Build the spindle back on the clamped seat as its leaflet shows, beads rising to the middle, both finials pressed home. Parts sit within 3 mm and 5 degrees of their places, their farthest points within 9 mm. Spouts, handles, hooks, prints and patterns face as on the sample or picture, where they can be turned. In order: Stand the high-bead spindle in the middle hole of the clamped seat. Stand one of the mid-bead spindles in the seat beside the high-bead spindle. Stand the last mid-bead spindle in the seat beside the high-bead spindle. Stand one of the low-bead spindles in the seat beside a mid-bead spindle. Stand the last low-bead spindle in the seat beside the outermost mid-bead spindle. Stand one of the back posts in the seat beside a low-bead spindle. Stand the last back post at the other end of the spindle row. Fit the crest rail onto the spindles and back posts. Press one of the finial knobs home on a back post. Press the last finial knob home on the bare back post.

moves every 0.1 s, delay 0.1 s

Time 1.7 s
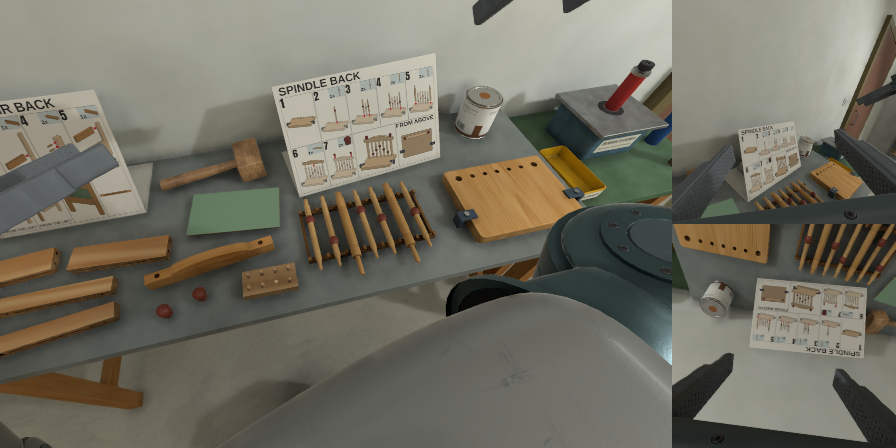C556 R565547364479573565404499471128e651534298 L434562313558507581575456450128e393636230

R499480498e501475496 L499480498e505480495
Le505488495
hold
hold
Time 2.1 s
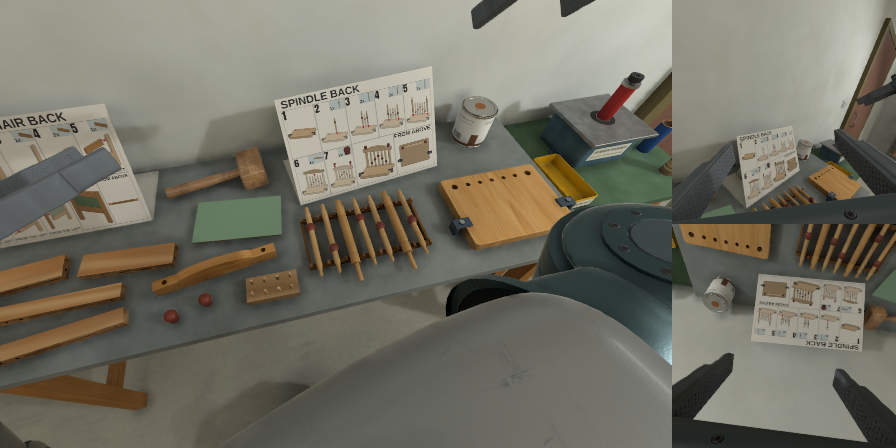C556 R565548364479573565404499471128e652535297 L434564313558507581575456450128e394639229

L500498499
hold
R500498498
hold
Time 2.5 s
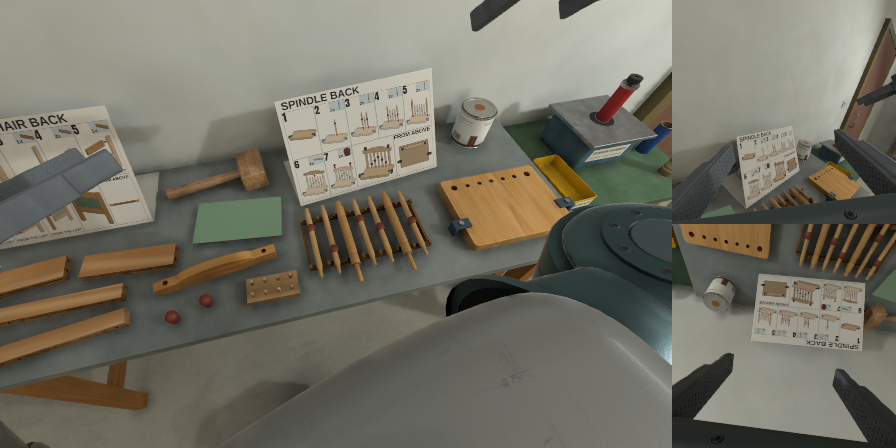C556 R565549364479573565404499471128e652535297 L434564313558507581575456450128e394639229

B497500496
B488499485
B475499467
B462499451
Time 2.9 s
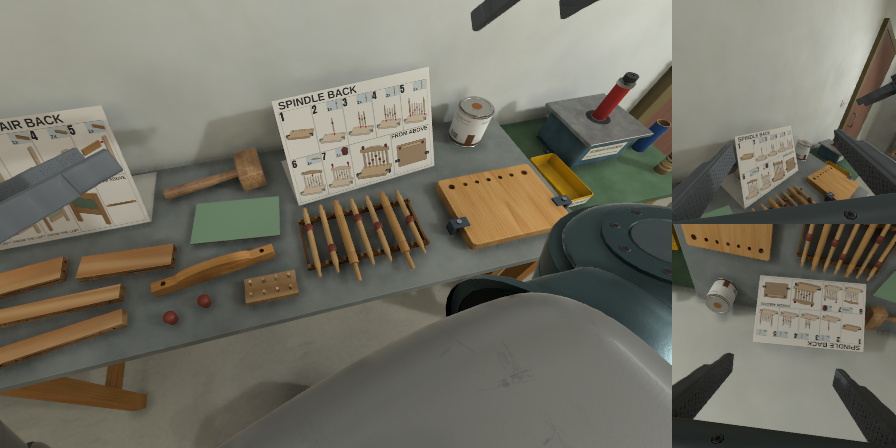C556 R565549364479574564404499471128e656535291 L435564312558507581575456450128e397638228

B453499439
B449498433
B450498434
B456499441
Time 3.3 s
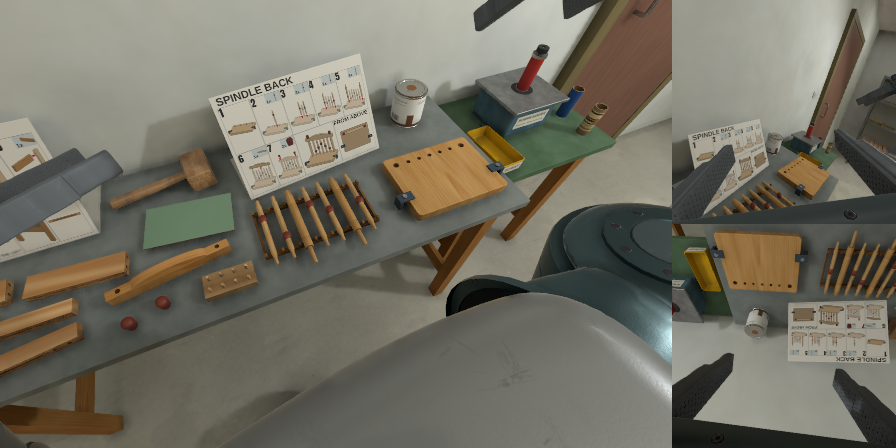C556 R565548364479573565404498471128e654535291 L434563312558507581575457450128e395639230

B465500454
B478500470
hold
hold
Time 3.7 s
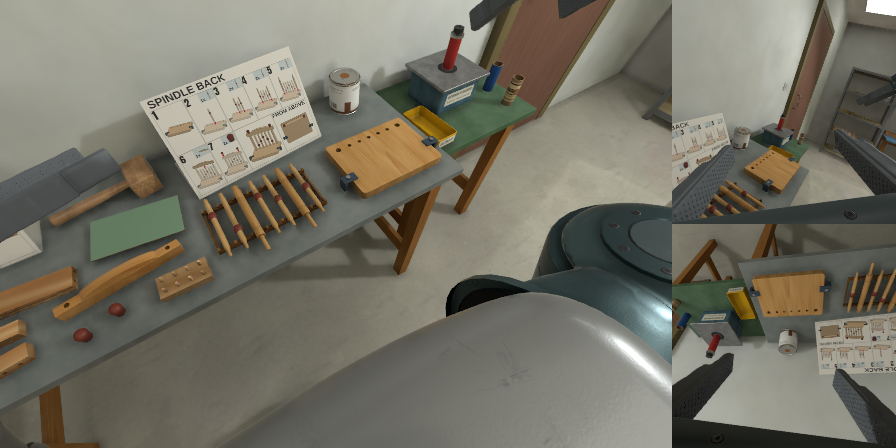C556 R564548365479573565404498471128e650535299 L433563313558507581575457450128e393639230

hold
hold
hold
hold
